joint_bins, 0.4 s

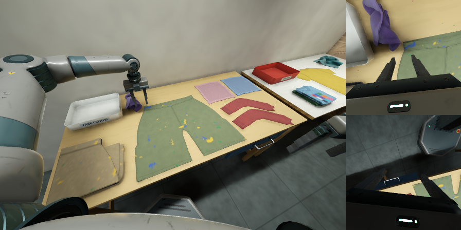R joints 22 102 -18 132 -79 86 -143, 360 -483 1000, 0 0 -100, 0 100 0, 128. L joints 95 39 -105 87 95 -79 70, 673 262 893, -1 0 -100, 39 -92 -1, 58. Torso joints 678. Base. Head 5 48. Camera 133 6 1402, 66 6 -75, 9 -100 0

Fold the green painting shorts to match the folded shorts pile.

128 128 128 129 128 128 128 255 124 117 130 116 127 128 133 115 128 128 128 128 128 128
